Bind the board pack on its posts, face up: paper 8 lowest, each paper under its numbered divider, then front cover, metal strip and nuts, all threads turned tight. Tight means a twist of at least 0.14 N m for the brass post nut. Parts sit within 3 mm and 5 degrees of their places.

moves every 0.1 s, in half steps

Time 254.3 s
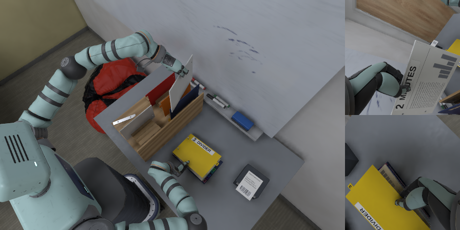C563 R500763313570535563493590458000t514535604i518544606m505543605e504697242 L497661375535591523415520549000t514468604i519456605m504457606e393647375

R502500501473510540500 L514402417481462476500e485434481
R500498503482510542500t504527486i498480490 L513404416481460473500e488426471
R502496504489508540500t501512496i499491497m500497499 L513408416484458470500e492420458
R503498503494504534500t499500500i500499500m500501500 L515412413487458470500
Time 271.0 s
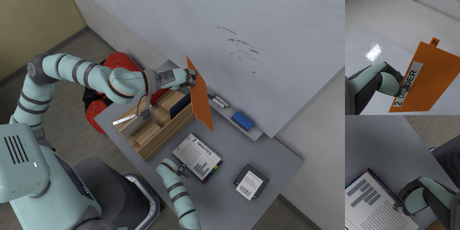C563 R495763308554561558459579455017t513525604i518554605m503555604e504701229 L505623338552578536420559488000t513467604i518458605m503457605e395615348

R487488473525500477500t500498500e487522451
R487488473525500477500m500500501
R487488475523500480500
R489490485515500486500 Lt503482492i498511495m501506497
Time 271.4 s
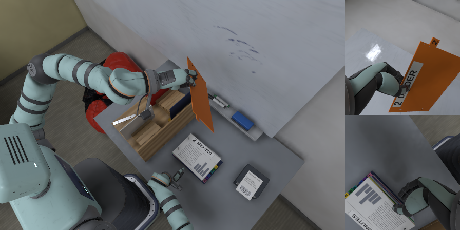C563 R493760302563538568474593472022t513522604i518557605m504557605e501705218 L505624338552578536420559488000t513467604i518458605m503457605e395615348

hold
hold
hold
hold
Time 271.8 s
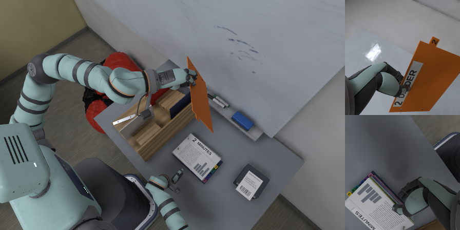C563 R492760301564535569476594475022t513522604i518557605m504557605e500706217 L505624338552578536420559488000t514467604i519458605m504457605e395615348

R502482504508504491500
R508466509516506482500
R512450516525510471500
R517436523533512462500
